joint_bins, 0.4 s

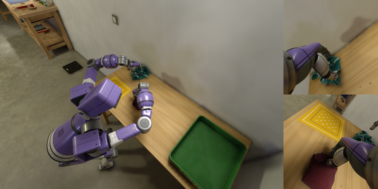R joints 128 1 -82 78 102 -76 -31, 472 156 851, 5 -19 -98, -28 94 -20, 3, tips 16 34 125, 22 51 126, 4 54 125, -13 49 123. L joints 139 78 -79 114 64 -81 52, 550 378 966, 16 6 -99, -94 -30 -17, 64, tips 15 -7 124, 21 -87 125, 4 -87 125, -12 -87 122. Torso joints 246. Base. Camera 254 -479 1778, 24 57 -79, 94 -35 3

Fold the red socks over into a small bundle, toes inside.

126 122 126 124 125 129 126 84 125 93 137 129 160 135 128 146 131 127 149 129 128 128 128 128 128 128 128 170 128 128 128 128 128 128 128 128 128 128 128 128 128 128 128 128
